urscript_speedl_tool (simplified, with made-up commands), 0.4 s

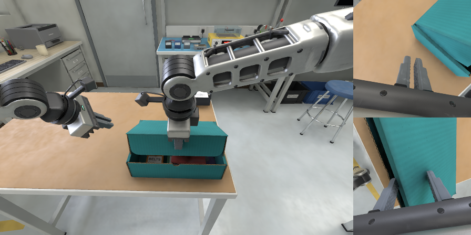R 6 316 295, 0 97 26, 2 -26 97, 55. L -218 318 352, 32 78 54, 53 32 -78, 9. Base. Head 0 40. Camera 475, 0 64 77, 100 0 0

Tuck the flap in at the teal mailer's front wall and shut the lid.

right: speedl(in_tool([-0.001, -0.016, 0.021, -0.16, 0.00, 0.00]), a=5)
right: rq_move(130)
left: speedl(in_tool([-0.013, 0.001, -0.017, -0.39, -0.37, 0.40]), a=5)
left: rq_move(233)
set_base([0.000, 0.000, 0.000])
set_head([0.00, 0.00])
